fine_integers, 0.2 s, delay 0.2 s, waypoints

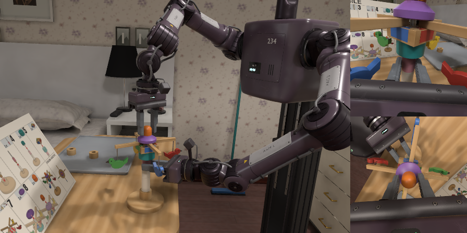R 553 -36 257, 0 0 -100, 97 24 0, 38. L 550 -32 140, 66 -74 -9, -75 -67 0, 27. Base. Camera 878 732 520, -47 -85 -25, -88 47 4
55324,-3615,25710,-19294,-24750,7,3786,54983,-3220,13962,18084,-8097,16546,2653,0,0,0

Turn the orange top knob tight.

55368,-3620,25672,-6225,-30786,-95,3786,55062,-3270,13980,18114,-8075,16495,0,28,-54,-5
